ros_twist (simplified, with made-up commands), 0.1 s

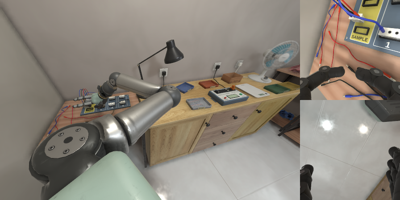R 322 -411 -5, 0 0 -100, 0 100 0, 126, tips 0 -75 145, 23 74 147, 0 74 147, -23 74 147. L 193 693 98, -45 56 -70, 77 -16 -62, 16, tips 0 18 129, 23 -102 129, 0 -16 131, -23 -101 131. Base. Head 45 38. Camera 114 60 551, 55 56 -62, 71 -71 0

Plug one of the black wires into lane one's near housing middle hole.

right_twist: {linear: {x: -0.001, y: -0.004, z: -0.001}, angular: {x: 0.00, y: 0.00, z: 0.00}}
right_gripper: {position: 0.126}
right_thumb: {thumb_x: 0.000, thumb_y: 0.000, thumb_z: 0.000}
right_index: {index_x: 0.000, index_y: 0.000, index_z: 0.000}
right_middle: {middle_x: 0.000, middle_y: 0.000, middle_z: 0.000}
right_ring: {ring_x: 0.000, ring_y: 0.000, ring_z: 0.000}
left_twist: {linear: {x: -0.126, y: -0.029, z: -0.055}, angular: {x: 0.97, y: -0.88, z: 1.44}}
left_gripper: {position: 0.016}
left_thumb: {thumb_x: 0.000, thumb_y: 0.000, thumb_z: 0.000}
left_index: {index_x: 0.000, index_y: 0.000, index_z: 0.000}
left_middle: {middle_x: 0.000, middle_y: 0.000, middle_z: 0.000}
left_ring: {ring_x: 0.000, ring_y: 0.000, ring_z: 0.000}
cmd_vel: {linear: {x: 0.000, y: 0.000}, angular: {z: 0.00}}
head: {pan: 0.00, tilt: 0.00}
